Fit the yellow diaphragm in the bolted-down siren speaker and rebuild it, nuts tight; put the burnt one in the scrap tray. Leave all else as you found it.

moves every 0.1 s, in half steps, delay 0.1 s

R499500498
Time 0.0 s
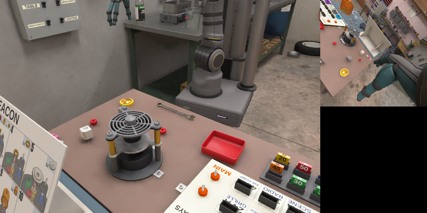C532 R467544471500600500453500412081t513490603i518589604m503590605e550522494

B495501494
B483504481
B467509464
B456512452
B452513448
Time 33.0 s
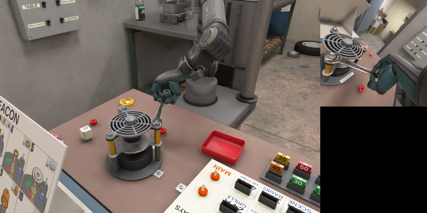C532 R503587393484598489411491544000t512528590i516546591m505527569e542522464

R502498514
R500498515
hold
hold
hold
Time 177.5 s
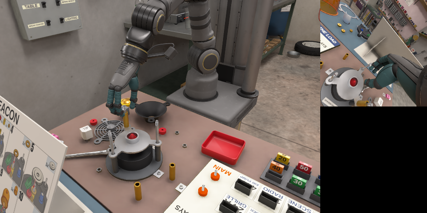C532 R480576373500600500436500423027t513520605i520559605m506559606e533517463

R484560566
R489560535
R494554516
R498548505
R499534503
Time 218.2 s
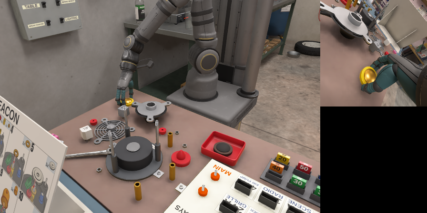C532 R467615448500600500459500409048t513506605i520567606m505567605e534517472

hold
hold
R497482499
R498460496
R501436482500502500500
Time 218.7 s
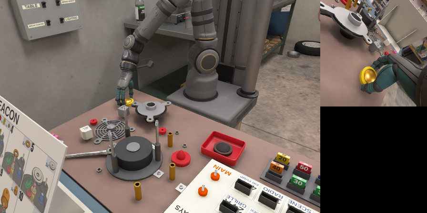C532 R467615448500600500459500409048t513506605i520567605m505567605e534517472

R505418463500506500500
R510412430500510500500
R518412402500512500500
R522416381500514500500
R524418371500516500500
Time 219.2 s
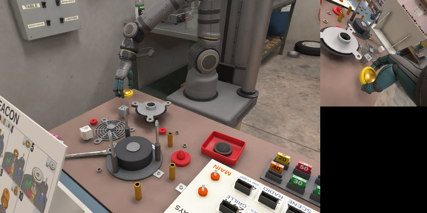C532 R469601440500600500455500411048t513506605i520567605m505567605e545516474

R524420367500518500500
R523422365500518500500
R523424365497518499500
R524424362497518499500e498500475
R526428362497520499500
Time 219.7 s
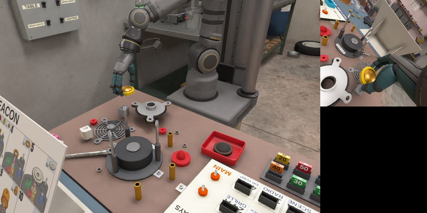C532 R473585414500600501445501416048t513506605i520567605m505567605e551516474

R525436360497520499500
R526458357498520501500
R525484355498520501500
R523530369498518501500
R519570389496516500500
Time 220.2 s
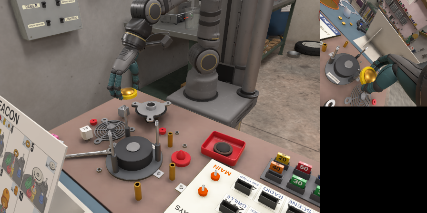C532 R479575387500600502435502424048t513506605i520567605m505567605e544516467

R513604420
R510618448496506500500
R508612473
R503592488
R502560495
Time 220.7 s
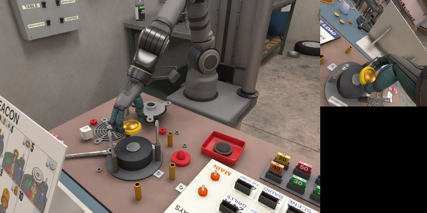C532 R482592371500600500430500429048t513506605i520567605m505567605e528519460

hold
R500514500
hold
hold
hold
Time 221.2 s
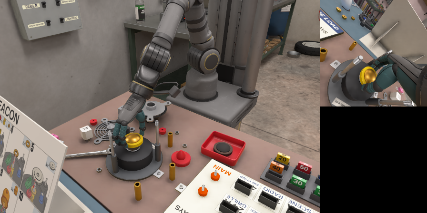C532 R482600371500600500430500429048t513506605i520567605m505567605e525520458

hold
R497506499503500501500
R499514498503500503500
R499520498
R499522498
R500522500
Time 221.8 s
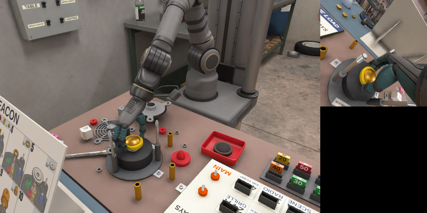C532 R482602371499600501430500429048t513506605i520567605m505567605e525521457

R498520501
R498514501
hold
hold
hold
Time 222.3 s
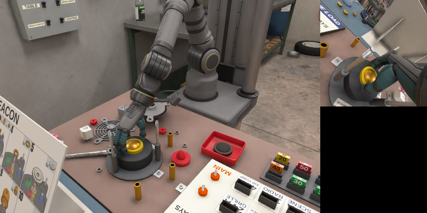C532 R482605371499600501430500429048t513506605i520567605m505567605e524521455

Rt500506500i500498500m500497500
Rt500502500i500499500m500499500
Rt500499500i500501500m500501500
Rt500499500i500501500m500501500
Rt500498500i500502500m500502500
Rt500497500i500503500m500503500
Rt500494500i500508500m500508500
Rt500496500i500510500m500510500
Rt500499500i500510500m500510500
Ri500504500m500508500
Ri500499500
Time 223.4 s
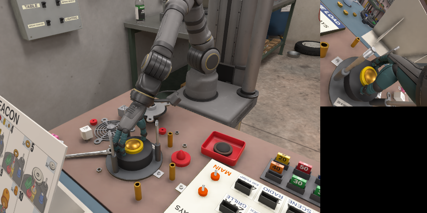C532 R482605371499600501430500429064t513500605i520578605m505577605e524521455

Rt500501500i500498500
Rm500501500
Rm500499500
hold
Rm500498500
Rm500497500
R500498500
R500482500m500497500
R502460499
R513432501m500499500
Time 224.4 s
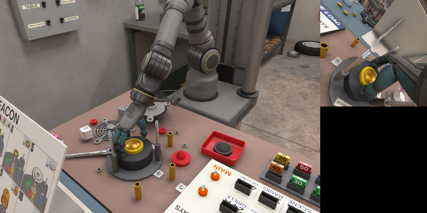C532 R482604370499600501430500429063t513502605i520577605m505578605e524521455

R530410500
R554398498
R575392497499502498500
R591392497
R599400496499500498500
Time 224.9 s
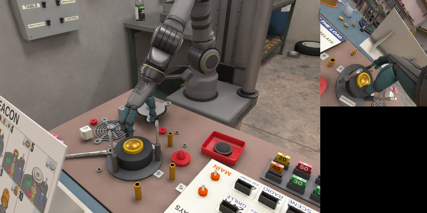C532 R490586370499600501429500429063t513502605i520577605m505577605e532518460

R599428496
R597468496
R583526496499500498500
R565576498
R543614498
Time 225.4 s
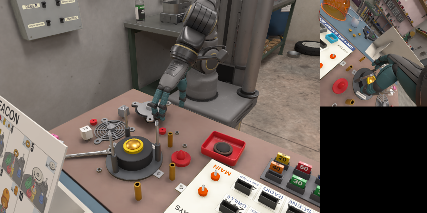C532 R509578369499600500429500429063t513502605i520577605m505577605e543516465

R528630499
R518630501
R512622501
R505600502
R503578501e457514467
